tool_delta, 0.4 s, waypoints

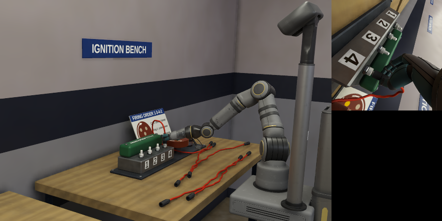R 12 435 1787, -61 32 73, -78 -9 -61, 11, tips 10 26 104, 19 48 105, 4 51 105. Base. Camera 556, 1 16 99, 100 -3 0

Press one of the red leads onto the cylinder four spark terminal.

R511496506500500500489t505533484i497478489m500488494 B500500500
